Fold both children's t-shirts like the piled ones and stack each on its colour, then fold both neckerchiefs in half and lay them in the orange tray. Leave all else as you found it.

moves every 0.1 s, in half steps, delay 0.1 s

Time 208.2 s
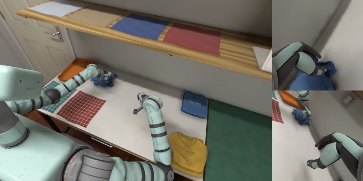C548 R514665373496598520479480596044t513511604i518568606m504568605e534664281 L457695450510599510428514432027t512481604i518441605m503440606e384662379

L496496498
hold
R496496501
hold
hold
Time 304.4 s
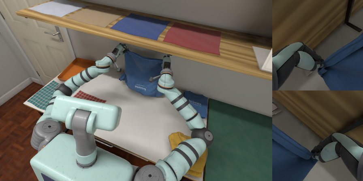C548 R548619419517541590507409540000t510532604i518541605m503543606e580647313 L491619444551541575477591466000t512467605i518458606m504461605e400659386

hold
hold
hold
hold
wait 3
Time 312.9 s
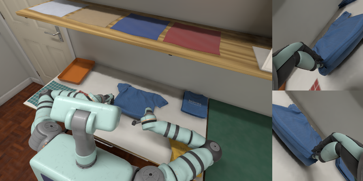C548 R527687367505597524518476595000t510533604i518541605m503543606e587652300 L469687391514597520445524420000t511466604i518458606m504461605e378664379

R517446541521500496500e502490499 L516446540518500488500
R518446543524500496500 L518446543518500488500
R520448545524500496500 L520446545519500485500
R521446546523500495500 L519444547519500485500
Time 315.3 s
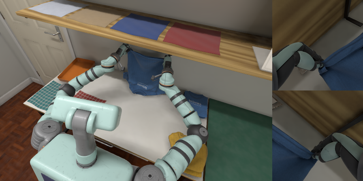C548 R553623431517536592507407536000t509533604i518540605m503543606e576648318 L495623455553536577480593470000t511466604i518458606m504461605e405659387

R514466529513500498500 L511466531512500492500
R512472526511500498500e474496526 L511472524510500493500
R509480521508502497500e476496523 L508480519507500496500
R506484517506502498500e475500521 L506482517507500496500
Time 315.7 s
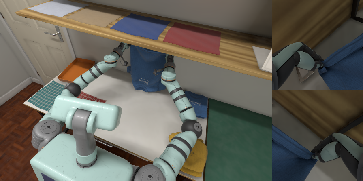C548 R556616439517527595505404527000t509533604i518540605m503543606e571648323 L498616463554527579484596478000t511466604i518458605m504461605e413657387

R508482516507500500500 L506484517507498496500
R508484516507500500500 L506482517504498495500
R507488514506500498500 L507484514504500495500
R500494500502500499500 L500494500502500499500
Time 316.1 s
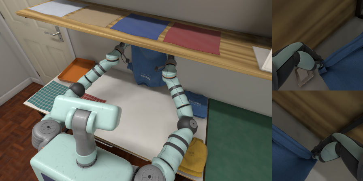C548 R559613444518522596504402522000t509533604i518540605m503543606e565647328 L501613468555522581488598482000t511466604i518458605m504461605e421657387

R492502484498500501500 L495504484498500501500
R489502476497500502500 L489504476497500502500e478500503
R492504477496500501500 L489504476498500504500e476498504
R492506477496500501500 L490504478497500502500
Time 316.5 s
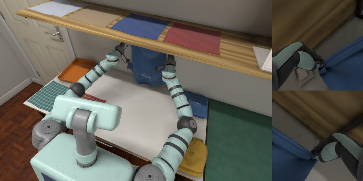C548 R558614442518523596505403523000t509533604i518540605m503543606e567648326 L500614466555523580487597480000t511466604i518458605m504461605e418657387

R492506481496500501500 L492506481497500502500
R494502487 L496502486
hold
hold
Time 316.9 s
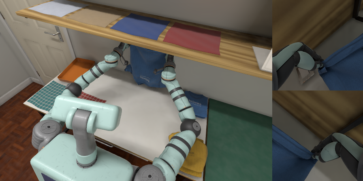C548 R556616439517526595505403526000t509533604i518540605m503543606e570648323 L499616463554526580485597479000t511466604i518458605m504461605e414658387

hold
hold
hold
hold
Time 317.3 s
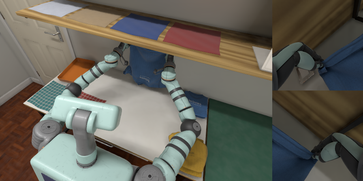C548 R556616439517526595505403526000t509533604i518540605m503543606e571648323 L499616463554526580485597479000t511466604i518458605m504461605e414658387

R498496494
hold
hold
hold
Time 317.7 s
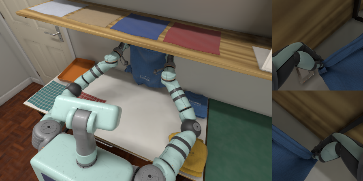C548 R556616438517526595505403526000t509533604i518540605m503543606e571648323 L499616463554526580485597479000t511466604i518458605m504461605e414657387

B498500500
B489498500
B475494500
L496486483 B462492500
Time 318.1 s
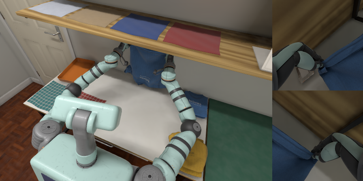C548 R556617438517527595505404526000t509533604i518540605m503543606e570648321 L498617462554526580485596478000t511466604i518458605m504461605e413657385

B455491500
R498488487 B457491500
L498500501 B468493500
B484497500
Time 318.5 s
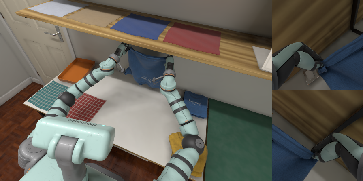C548 R552614416518525595504403525000t509533604i518540605m503543606e567648303 L494614440554525580485597480000t511466604i518458605m504461605e409657367

hold
hold
hold
hold
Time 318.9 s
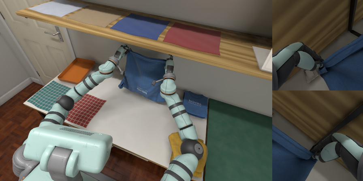C548 R552617417517527595505404526000t509533604i518540605m503543606e566648300 L494617440554527580485596478000t511466604i518458605m504461605e409658363

hold
hold
hold
hold
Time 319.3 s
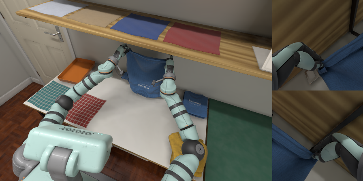C548 R552615414517526595505403525000t509533604i518540605m503543606e566648299 L493615438554526580485597479000t511466604i518458605m504461605e409657363

hold
hold
R495498484498500501500 L495498484498500501500
R492506477496500501500 L490506478497500502500
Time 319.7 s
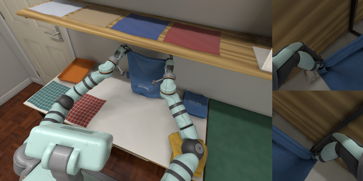C548 R552616414517526595505404526000t509533604i518540605m503543606e567648299 L494616438554526580485597478000t511466604i518458605m504461605e408658363

R489508476496500501500 L489508476495500503500
R489508476494500502500 L489508476495500503500
R489508476494500502500 L489508476495502503500
R491508475494500502500 L489508476495502503500
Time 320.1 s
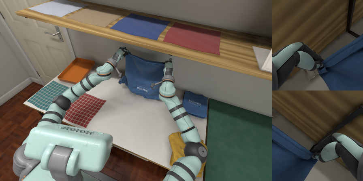C548 R549619409517531594506405530000t509533604i518540605m503543606e570649295 L492619433554530579483595475000t511466604i518458606m504461605e403658363

R490510473494500502500 L490510473495500503500
R490512473493500500500 L490512473495500503500
R490510473493500500500 L490512473495500503500
R488512474494500502500e510498489 L490512473496500505500
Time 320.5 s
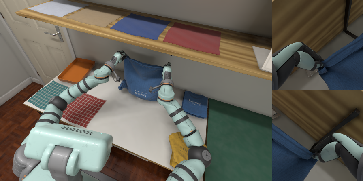C548 R547622404517535592506406535000t509533604i518540605m503543606e573649292 L489622428553535577480594471000t511466604i518458606m504461605e398660363

R490512473494500502500 L490512473494500506500
R489510472494500502500 L490510473493500504500
R489510472494500502500 L488510474495500503500e482498498
R489510476494500502500 L489512476495500503500
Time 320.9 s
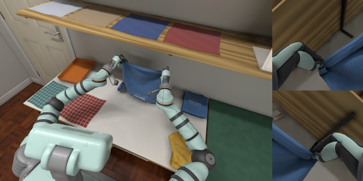C548 R545625398517540590507408539000t509533604i518540605m503543606e576649289 L487625422552540576477592467000t511465604i518458606m504461605e393660362

R493506486 L492506484
hold
L501496497
hold
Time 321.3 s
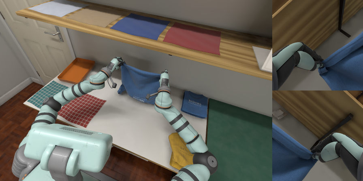C548 R544627396517542589508409541000t509533604i518540605m503543606e576650288 L486627420551542575476591465000t511465604i518458606m504461605e392660362

hold
hold
hold
hold
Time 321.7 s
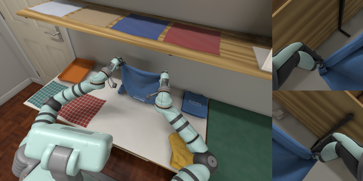C548 R544627396517542589508409541000t509533604i518540605m503543606e576650288 L486627420551542575476591465000t511465604i518458606m504461605e392660362

hold
hold
hold
hold
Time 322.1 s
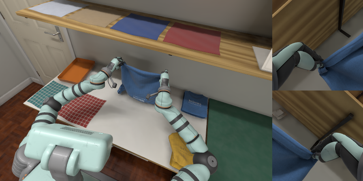C548 R544627396517542589508409541000t509533604i518540605m503543606e576650288 L486627420551542575476591465000t511465604i518458606m504461605e392660362

hold
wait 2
R493510478493500500500 L494512480495500503500
R486524461487500502500 L488526463488500508500
R484528458485500503500e513498480 L483528456487500509500
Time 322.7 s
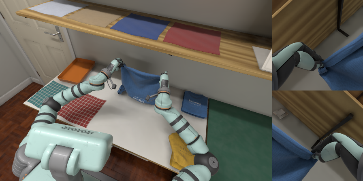C548 R543630392517546587508411546000t509533604i518540605m503543606e578650286 L485631416550547573474589462000t511465604i518458606m504461605e390661361

R484528458485500503500e513496480 L484528458489500509500
R484530458486500504500e511500481 L485530459489500509500
R485532459486500504500 L487530458487500509500
R486530461485500503500 L487530458487500509500
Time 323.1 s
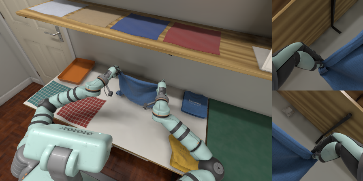C548 R540637384515555582511416554000t509533604i518540605m503543606e580649282 L482637408547555569469584455000t511465604i518458606m504461605e386662360

R487530458485500503500 L485530459487500509500
R485530459485500503500 L485530459487500509500
R486530461485500503500 L486532461487500509500e486498497
R485532462482500502500 L488532463487500509500
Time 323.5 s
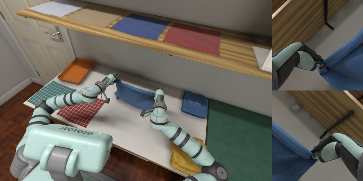C548 R537646374514565575512424564000t509533604i518540605m503543606e582650277 L478646398543565562463576446000t511465604i518458606m504461605e381663358

R485534462482500502500e505494490 L486532461488500510500
R486532464483500504500 L486532461488500510500
R485532462483500504500 L486534461485500510500
R486534461483500504500 L486534461485500510500
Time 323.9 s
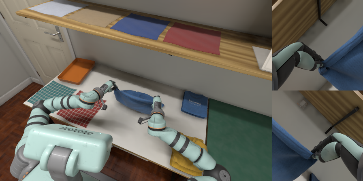C548 R534653367513573567514432572000t509533604i518540605m503543606e583650275 L476654391538573557459568440000t511465604i518458606m504461605e379663357

R488534463483500504500 L486532464487500509500
R486534464483500504500 L486532464487500509500
R485534462483500504500 L488534463485500510500
R485536462482500502500 L488536463483500511500
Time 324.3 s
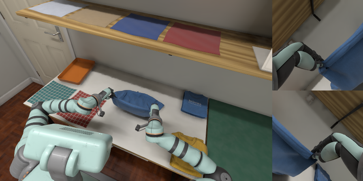C548 R531662358510581557515442580000t509533604i518541605m503543606e584651273 L473662382533581548454559433000t511465604i518458606m504461605e377664356

R484540465481500503500 L488540463484500513500
R484542465479500504500e502500499 L486544464484500513500
R486542464479500504500 L486544464482500512500
R487542465481500503500 L486542464482500512500
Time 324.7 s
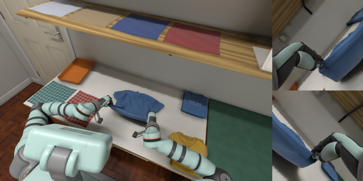C548 R528672350508589545517455588000t509533604i518541605m503543606e585651272 L470672374526589538450546427000t511465604i518458606m504461605e377666355

R486544464481500503500 L488542463483500511500e497500499
R486544464479500504500 L489542464483500511500e498502501
R485540467479500504500 L487540465483500511500
R488536470481500503500 L488536470483500511500
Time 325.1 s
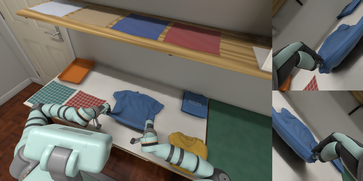C548 R524684341505596529518471594000t509533604i518541605m503543606e584654272 L466684365517596524446530421000t511465604i518458606m504461605e376667355

R488532474485500503500 L490532473486502512500
R489530476485500503500 L491530475488500510500
R491530475485500503500 L491530475487500509500
R490528478485500503500 L492530477488500508500
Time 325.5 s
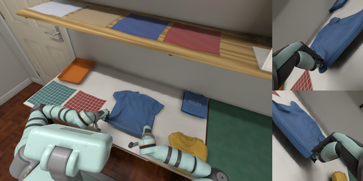C548 R522692335503598517518482597000t509533604i518541605m503543606e584656273 L464692359510599514444517419000t511465604i518458605m504461605e376669355

R490528478485500503500 L492528477488500508500
R491524479488500503500 L491524479488500508500
R492518484489500502500 L492518484490500507500
R493516486491500501500 L495516484492500505500
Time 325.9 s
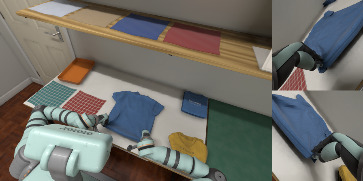C548 R520697331501600508518492598000t509533604i518541605m503543606e584657273 L462698355505600507444508418000t511465604i518458605m504461605e376670354

R494516487491500501500 L496516486493500504500
R496508491 L497508492
L498500497498500501500
hold
